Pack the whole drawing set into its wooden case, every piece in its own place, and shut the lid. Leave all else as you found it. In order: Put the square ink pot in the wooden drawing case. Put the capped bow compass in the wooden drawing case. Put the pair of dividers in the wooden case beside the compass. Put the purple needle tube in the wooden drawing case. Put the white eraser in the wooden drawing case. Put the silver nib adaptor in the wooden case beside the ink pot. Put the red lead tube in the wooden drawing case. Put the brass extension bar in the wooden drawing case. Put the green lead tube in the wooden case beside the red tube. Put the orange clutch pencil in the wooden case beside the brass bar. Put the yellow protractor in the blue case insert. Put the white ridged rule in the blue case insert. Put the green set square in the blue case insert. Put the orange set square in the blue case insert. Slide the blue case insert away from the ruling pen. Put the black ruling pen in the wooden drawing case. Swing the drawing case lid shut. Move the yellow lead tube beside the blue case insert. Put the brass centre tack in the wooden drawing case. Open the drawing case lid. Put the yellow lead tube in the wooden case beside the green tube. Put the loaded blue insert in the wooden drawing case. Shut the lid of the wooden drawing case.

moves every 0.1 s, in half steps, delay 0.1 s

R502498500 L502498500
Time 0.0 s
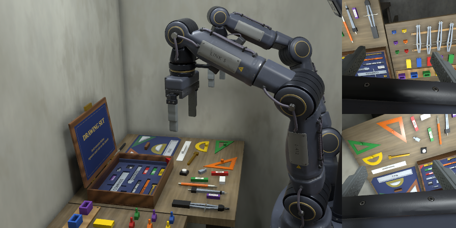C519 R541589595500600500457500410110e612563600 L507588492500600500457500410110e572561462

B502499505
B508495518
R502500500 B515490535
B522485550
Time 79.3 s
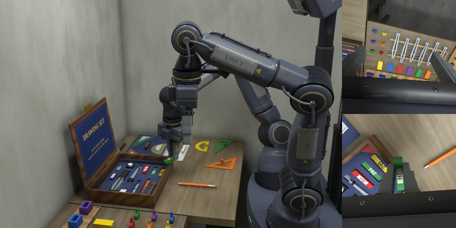C519 R495654577501600500580499440013e557570618 L509588472500600500492500400110e581561468

R427508535502434502500
R441522528500450502500
R458534521500464500500
R477542513500480500500e469528510
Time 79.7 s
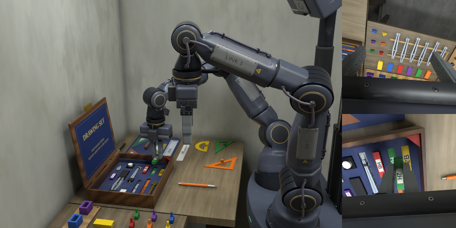C519 R483657582501600500596499472013e550575619 L509588472500600500492500400110e581561468

R491536504
R500530500
R502522500
R502512500
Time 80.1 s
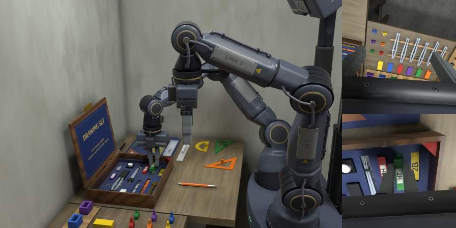C519 R481665583500600500597500477013e545580620 L509588472500600500492500400110e581561468

hold
hold
R502502500
R502504500
R502508500
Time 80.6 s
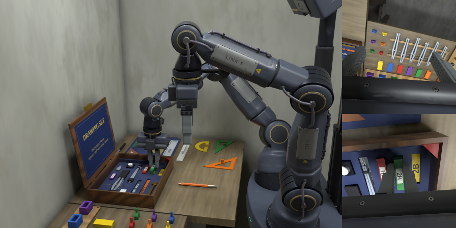C519 R481666583500600500597500477013e544580620 L509588472500600500492500400110e581561468

R502508500500498502500
R502510500
R502506500
hold
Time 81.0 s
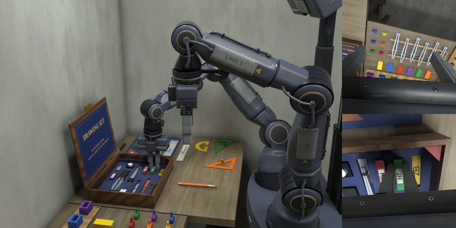C519 R481669583500600500598500478013e544580620 L509588472500600500492500400110e581561468

hold
R502500500500500500510
R502500500500500500506
hold
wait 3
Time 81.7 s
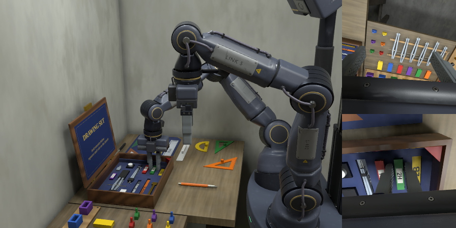C519 R481669583500600500598500478019e544580620 L509588472500600500492500400110e581561468

R502496500
R502486500
R502470498500502500500
R507448495500512500500
R517436489500526500506
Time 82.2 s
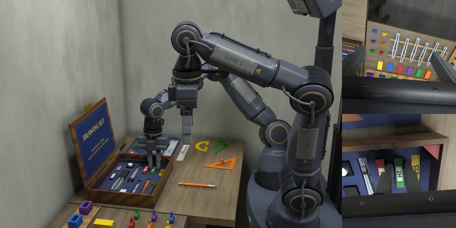C519 R481666583500600500597500478019e545579620 L509588472500600500492500400110e581561468

R536446475500544500500
R553470463500556500500
R565490455500568500500
R565502457500574500500
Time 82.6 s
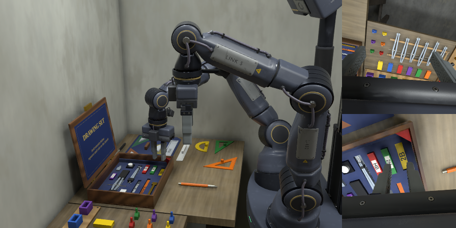C519 R489656577500600500585500447025e553572617 L509588472500600500492500400110e581561468

R565508457500580500500
R563508457500580500500
R563508457500578500500
R563506455500578500500
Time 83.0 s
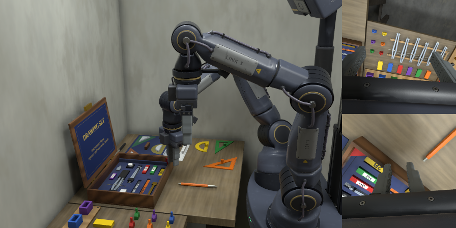C519 R502657568499600500543501410025e560567612 L509588472500600500492500400110e581561468

R563508457500572498500
R563508457498568500500
R555508463498554500500
R550508468500540500500
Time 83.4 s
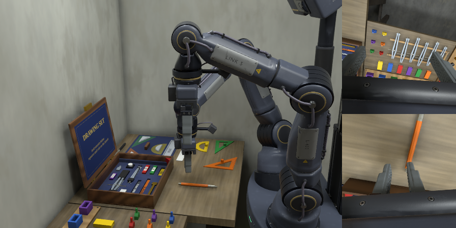C519 R515659559500600500495500400025e565564607 L509588472500600500492500400110e581561468

R533508479500524500500
R521508486500512500500
R510506494
R504502499500502500500
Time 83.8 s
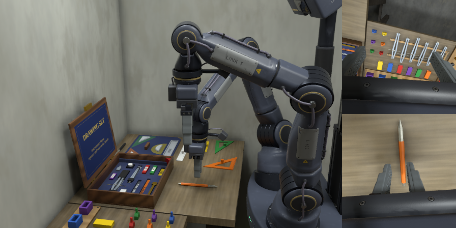C519 R521661555500600500479500402025e566563605 L509588472500600500492500400110e580561468

hold
hold
hold
R500512500
R498528500
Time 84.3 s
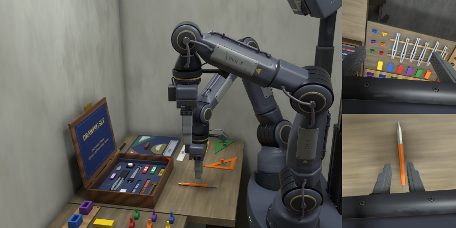C519 R521661555500600500479500402025e566563605 L509588472500600500492500400110e581561468

R498538500498498500500
R498536500
R502526500
R502518500
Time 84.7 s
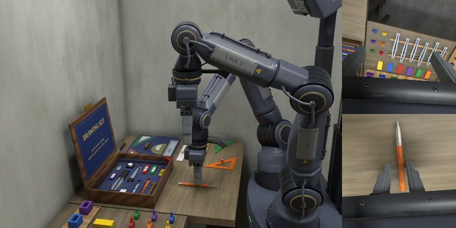C519 R520668554500600500479500402025e562564603 L509588472500600500492500400110e581561468

hold
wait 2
R502498500500500500481
hold
hold
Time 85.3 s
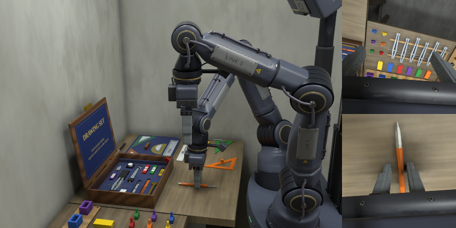C519 R520670554500600500479500402025e561565602 L509588472500600500492500400110e581561468

hold
hold
hold
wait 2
R502486500
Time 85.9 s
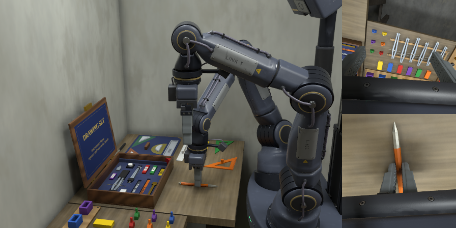C519 R520670554500600500479500402010e561565602 L509588472500600500492500400110e581561468

R502470502500502500500
R496444501500514500500
R486428499500528500500
R462434494500546500500
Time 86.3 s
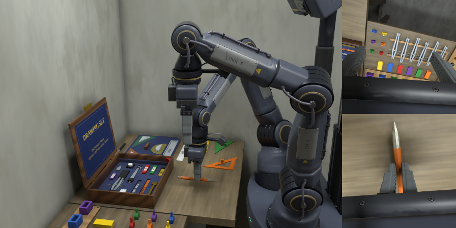C519 R519660554500600500470500405010e566563604 L509588472500600500492500400110e581561468

R443456491500560500500
R428478490500570500500e465514474
R422490491500574500500
R422498491500576500500
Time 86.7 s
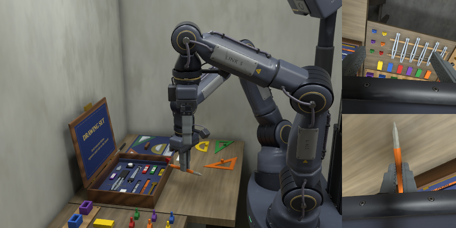C519 R505654552501600500429500429010e560565599 L509588472500600500492500400110e580561468

R426498490500576502500
R426500490502578502500
R422500491500578502500
R418502490500574500500
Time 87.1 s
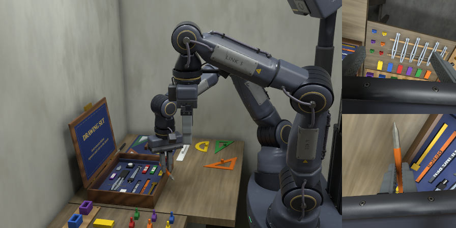C519 R489654550500600500403500477010e552570590 L509588472500600500492500400110e581561468

R418506490500570502500
R434522492500556502500
R452536493500542502500
R472542498500524500500
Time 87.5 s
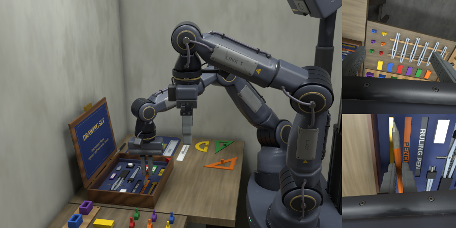C519 R475659548500600500402500519010e542579582 L509588472500600500492500400110e581561468

R490538500
R500530502
R502522502
R502512502
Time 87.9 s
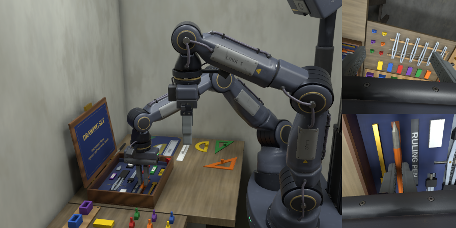C519 R473665548500600500402500522010e540581580 L509588472500600500492500400110e581561468

hold
R502498500500500502500
hold
hold
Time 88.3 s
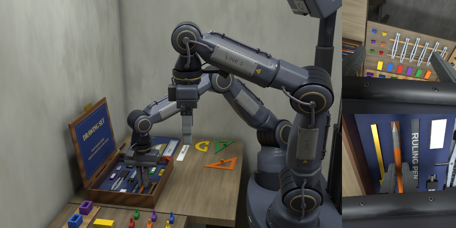C519 R473666548500600500402500522010e540581580 L509588472500600500492500400110e581561468

hold
R503500503
R503504503
R503508503
R502510500
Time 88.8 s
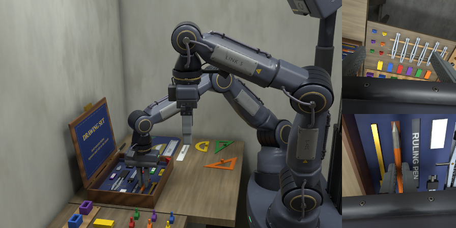C519 R473667548500600500402500522010e540581580 L509588472500600500492500400110e581561468

R502508500
R502506500
hold
R502500502
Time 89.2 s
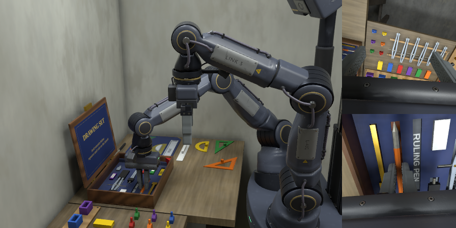C519 R473669548500600500402500522010e539582580 L509588472500600500492500400110e581561468

hold
hold
R502500502500500500510
R502500502500500500506
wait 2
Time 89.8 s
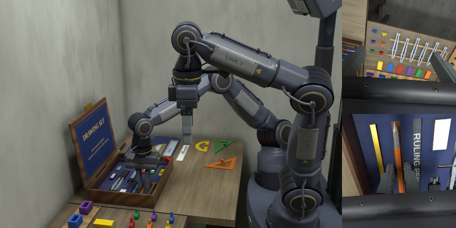C519 R473669548500600500403500522020e539582580 L509588472500600500492500400110e581561468

R502492500
R502480500
R505458505
R511438515500502500500
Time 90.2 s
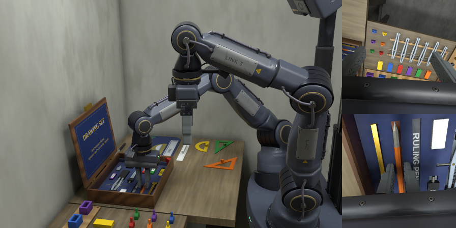C519 R473666548500600500403500522016e540581580 L509588472500600500492500400110e581561468

R525438536500506500510
R542456561500508500500
R556478580500510500500
R562492590500512500500
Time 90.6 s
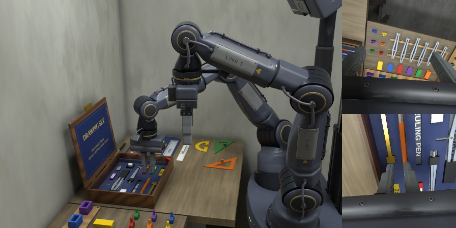C519 R481655559499600500404500527026e550572589 L509588472500600500492500400110e581561468

R565502594500514498500
R570504602500516498500e559466568
R573504604500518500500
R573504606500518500500
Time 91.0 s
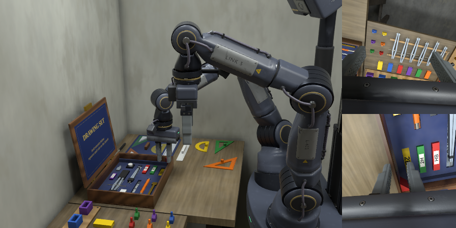C519 R493656576500600500407500536026e559566599 L509588472500600500492500400110e581561468

R571506604500518498500
R571506604500518498500
R572506602502520500500
R573506604502520500500
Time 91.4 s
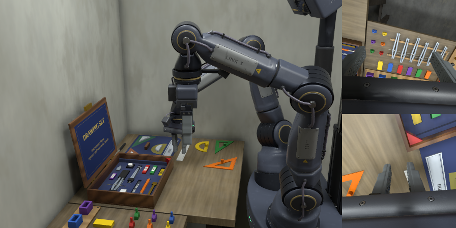C519 R507657598500600499412500548026e573561611 L509588472500600500492500400110e581561468

R573504602500518498500
R571504604500516498500
R570506602500514500500
R567506597500514500500
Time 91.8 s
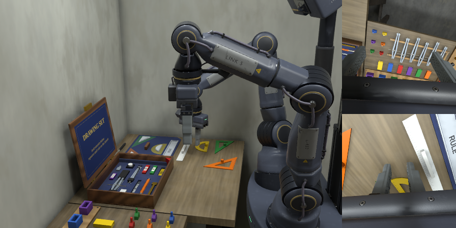C519 R524659622500600499420500560026e592560622 L509588472500600500492500400110e580561468

R561506585502510498500
R550504569502508498500
R536506551
R525508534500504500500
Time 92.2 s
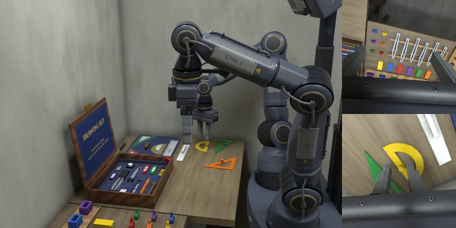C519 R534660636500600500424500565026e599561625 L509588472500600500492500400110e580561468

R513506517
hold
R502500500
hold
hold
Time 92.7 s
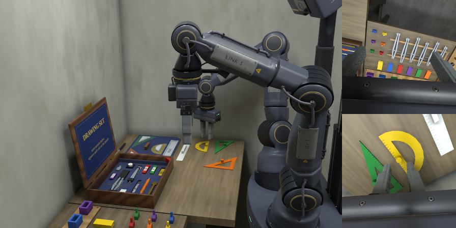C519 R536661639500600500424500566026e601561625 L509588472500600500492500400110e580561468

hold
R500512500
R498526498
R498534498
R500534498
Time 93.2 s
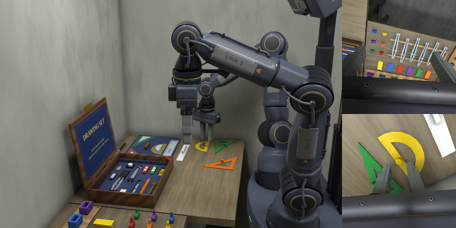C519 R536664639500600500424500565026e598561625 L509588472500600500492500400110e580561468

R502528500
R502516500
R500506500
hold
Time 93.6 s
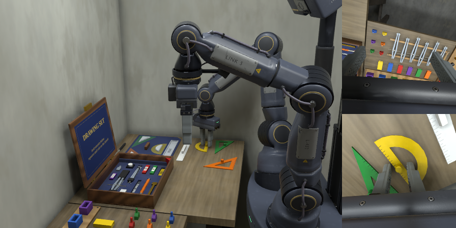C519 R535670639500600500424500565026e593561624 L509588472500600500492500400110e580561468

hold
R502498500500500500481
hold
hold
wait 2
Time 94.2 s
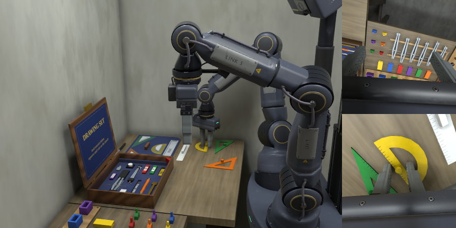C519 R535670639500600500424500565012e593561624 L509588472500600500492500400110e580561468

hold
hold
hold
R500486500
R496472499
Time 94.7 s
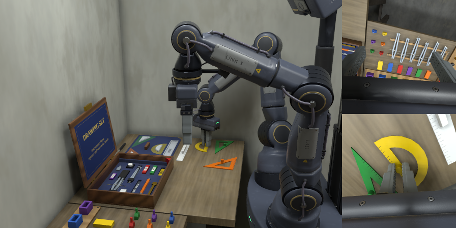C519 R535669639500600500424501565011e594561624 L509588472500600500492500400110e580561468

R474466496
R448468495
R414480491500502500500
R392490488
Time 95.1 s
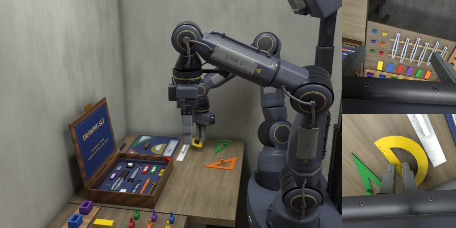C519 R525663638500600500425501566011e587561623 L509588472500600500492500400110e580561468

R382498488500504500500
R377498489
R390500490500504502500
R406500489
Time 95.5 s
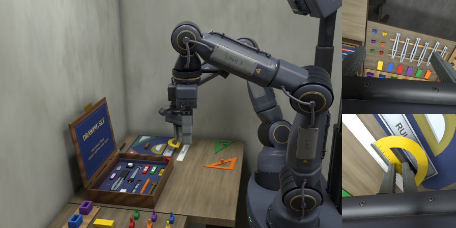C519 R503663636501600500426501567011e570564619 L509588472500600500492500400110e581561468

R428504492
R450508495
R472512498
R488514499
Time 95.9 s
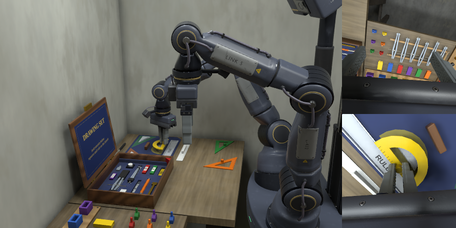C519 R488665634501600499427501568011e555570616 L509588472500600500492500400110e581561468

R498510502
hold
hold
hold
R500500498502502500500
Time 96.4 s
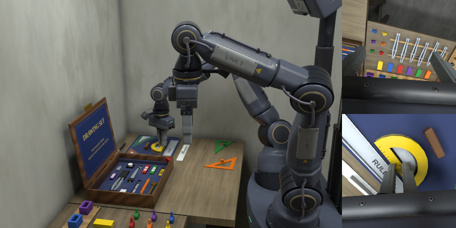C519 R488666634500600499427501568011e554571616 L509588472500600500492500400110e581561468

R500504498
R500508498
R502510500
R502508500
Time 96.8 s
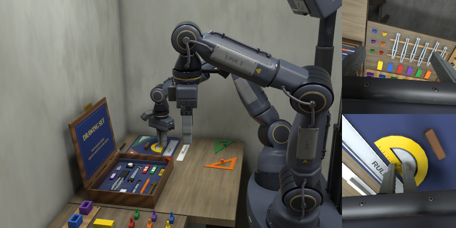C519 R488668634500600500427500569011e554571615 L509588472500600500492500400110e581561468

R502506500
R502504498
hold
hold
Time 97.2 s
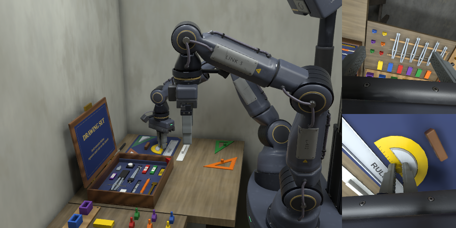C519 R488669634500600500427500569011e553571615 L509588472500600500492500400110e581561468

hold
R502500500500500500510
R502500500500500500506
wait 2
R502492500
